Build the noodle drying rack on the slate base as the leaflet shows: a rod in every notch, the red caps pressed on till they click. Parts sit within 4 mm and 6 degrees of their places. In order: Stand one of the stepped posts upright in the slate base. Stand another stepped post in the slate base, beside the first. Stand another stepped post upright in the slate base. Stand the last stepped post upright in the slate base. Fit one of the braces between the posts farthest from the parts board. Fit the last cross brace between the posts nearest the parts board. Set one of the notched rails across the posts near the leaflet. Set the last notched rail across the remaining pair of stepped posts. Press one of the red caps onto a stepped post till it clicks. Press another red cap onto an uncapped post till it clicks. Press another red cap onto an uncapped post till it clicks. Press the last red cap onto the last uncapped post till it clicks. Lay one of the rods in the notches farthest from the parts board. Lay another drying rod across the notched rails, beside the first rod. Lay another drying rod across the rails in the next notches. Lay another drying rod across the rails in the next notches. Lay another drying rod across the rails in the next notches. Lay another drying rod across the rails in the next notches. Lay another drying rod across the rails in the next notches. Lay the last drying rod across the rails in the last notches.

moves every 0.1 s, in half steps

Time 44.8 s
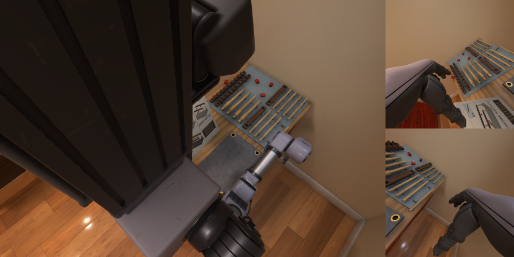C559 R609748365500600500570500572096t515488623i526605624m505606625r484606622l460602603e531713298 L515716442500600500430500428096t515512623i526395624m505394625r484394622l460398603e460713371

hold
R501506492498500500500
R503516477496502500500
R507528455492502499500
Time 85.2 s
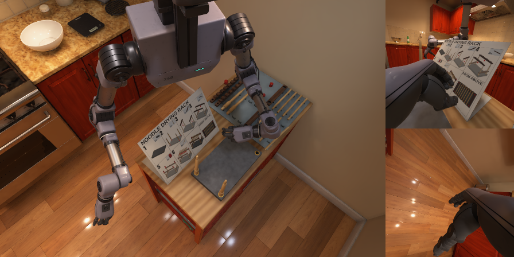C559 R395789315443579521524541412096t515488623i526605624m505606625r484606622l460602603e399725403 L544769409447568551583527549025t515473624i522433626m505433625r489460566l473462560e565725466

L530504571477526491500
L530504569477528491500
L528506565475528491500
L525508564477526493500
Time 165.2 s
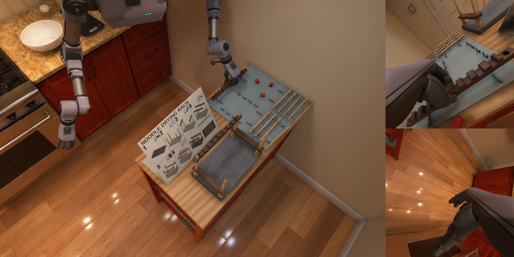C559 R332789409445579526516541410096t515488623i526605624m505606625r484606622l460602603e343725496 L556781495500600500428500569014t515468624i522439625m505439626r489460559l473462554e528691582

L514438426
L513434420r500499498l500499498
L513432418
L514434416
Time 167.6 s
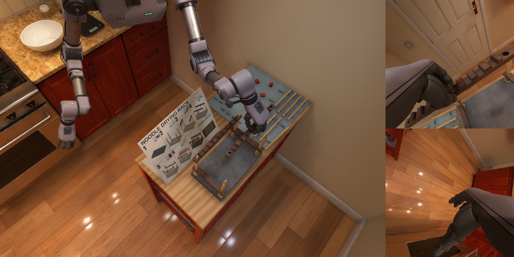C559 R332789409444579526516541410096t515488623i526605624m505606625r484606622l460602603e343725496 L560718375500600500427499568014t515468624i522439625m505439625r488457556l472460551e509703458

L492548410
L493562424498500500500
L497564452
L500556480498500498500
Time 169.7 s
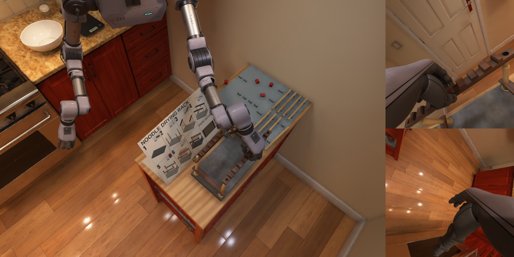C559 R332789409445579526516541410096t515488623i526605624m505606625r484606622l460602603e343725496 L558739358500600500428500569014t515468624i522439625m505439625r488457556l472460551e507692449

L498522500
L498542502
L498540502
L500522500
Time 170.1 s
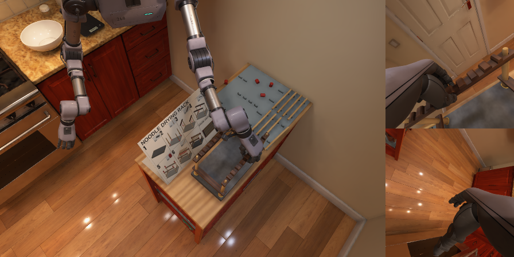C559 R332789409445579526516541410096t515488623i526605624m505606625r484606622l460602603e343725496 L558746358500600500428500569014t515468624i522439625m505439625r488457556l472460551e507693449

L502508498
hold
L500500500
hold
Lt502479493i499509497m500512495
Lt501493498i500503499m500504498
Lt500501500i500499500m500499500
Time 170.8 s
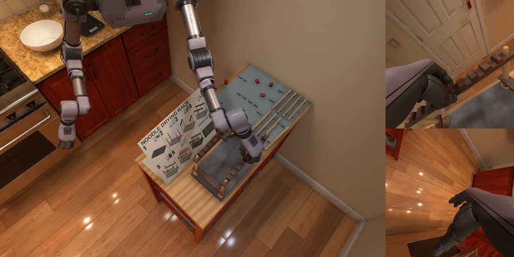C559 R332789409445579526516541410096t515488623i526605624m505606625r484606622l460602603e343725496 L558747358500600500428500569015t515469624i522439625m505439625r488457556l472460551e507692449

hold
Li500499500m500499500
L500502500t500500499i500499500
Lt500502500i500497500m500497500
Lt500506500i501494500m500494500r500501503l500501502
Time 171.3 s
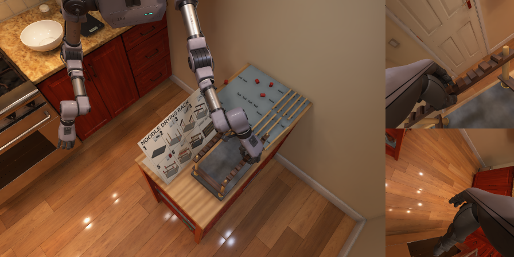C559 R332789409445579526516541410096t515488623i526605624m505606625r484606622l460602603e343725496 L558747358500600500428500569020t515471624i522436625m505437625r488457556l472460551e507692449

Lt500506500m500494500r500501505l500501504
Lt500504500i500497500r500501505l500501504
L500496500t500501500m500499500r500501506l500501505
L500482500r500501505l500501504
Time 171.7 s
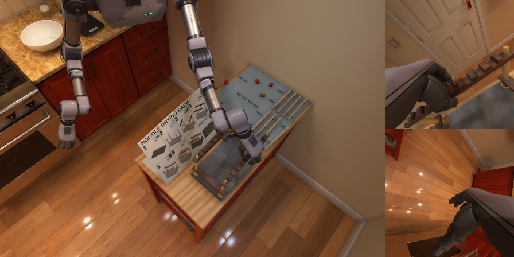C559 R332789409445579526516541410096t515488623i526605624m505606625r484606622l460602603e343725496 L558747358500600500428500569030t515476624i522431625m505431625r488459561l473461555e507692449

L500466502r500501504l500501504
L503460510l500501502
L509462525r500501501
L521470556
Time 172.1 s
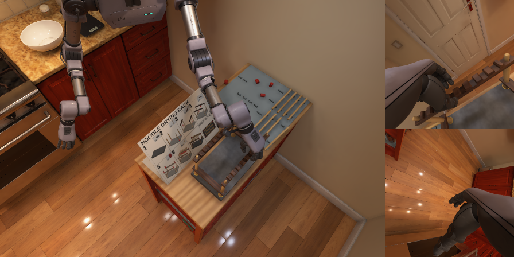C559 R332789409445579526516541410096t515488623i526605624m505606625r484606622l460602603e343725496 L559739361500600500428500569030t515476624i522431625m505431625r489460565l473462559e507696452

L529480579r500500501
L530488583502500500500
L527494573502498502500
L529498573502492504500
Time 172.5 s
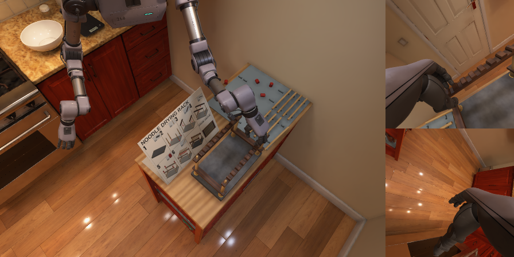C559 R332789409445579526516541410096t515488623i526605624m505606625r484606622l460602603e343725496 L565735378500600500428500569030t515476624i522431625m505431625r489460566l473462559e511708464

L533502581503484506500
L538506588503476506500
L541510596503470506500
L539514598503468506500
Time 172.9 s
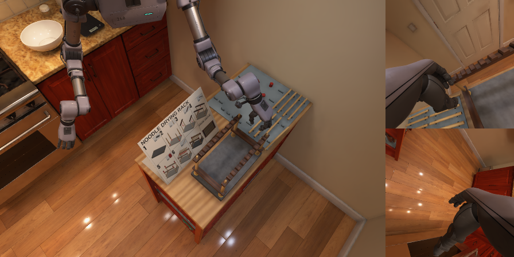C559 R332789409445579526516541410096t515488623i526605624m505606625r484606622l460602603e343725496 L573736397496600501417496556030t515476624i522431625m505431625r489460566l473462559e518716478

L542518600504466504500
L544520600504466502500
L541522594504468498500
L541528596504470496500
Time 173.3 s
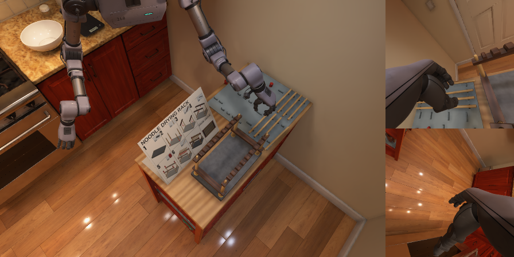C559 R332789409445579526517541410096t515488623i526605624m505606625r484606622l460602603e343725496 L582741418495600501406495533030t515476624i522431625m505431625r489460566l473462559e526720495

L541530596504472496500
L543532596504474496500
L543534592501478494500
L543536590501480494500
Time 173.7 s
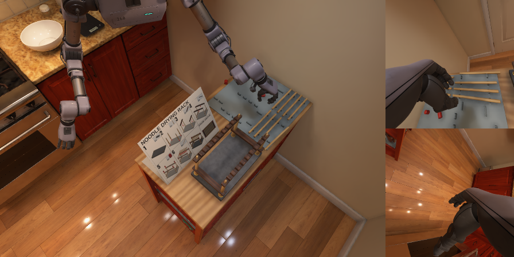C559 R332789409445579526516541410096t515488623i526605624m505606625r484606622l460602603e343725496 L591748439499600502401498514030t515476624i522431625m505431625r489460566l473462559e534719515

L543538592500482496500
L543540592500486496500
L543540592498490496500
L541542590498492498500
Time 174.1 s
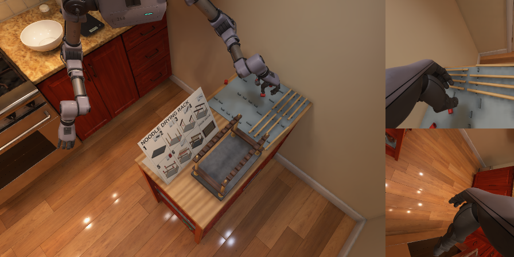C559 R332789409445579526516541410096t515488623i526605624m505606625r484606622l460602603e343725496 L601757459502600502400502503030t515476624i522431625m505431625r489460566l473462559e543711536

L543544590498494500500
L544546588498494500500
L544546588498496500500
L542548586498498500500
